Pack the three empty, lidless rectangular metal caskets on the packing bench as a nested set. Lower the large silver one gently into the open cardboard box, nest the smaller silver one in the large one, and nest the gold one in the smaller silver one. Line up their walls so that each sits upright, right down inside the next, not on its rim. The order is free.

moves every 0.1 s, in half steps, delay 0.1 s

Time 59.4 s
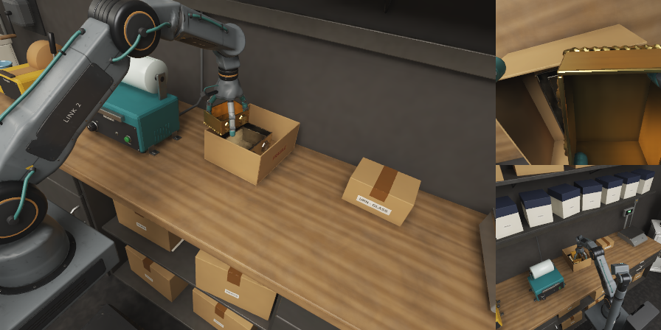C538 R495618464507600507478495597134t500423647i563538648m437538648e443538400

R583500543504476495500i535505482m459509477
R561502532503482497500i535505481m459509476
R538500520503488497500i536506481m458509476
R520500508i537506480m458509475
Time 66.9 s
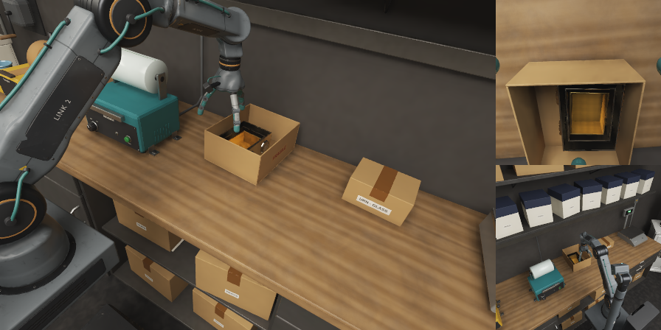C538 R491607450500600500460500592142t500418646i571541647m429541647e440529392

done
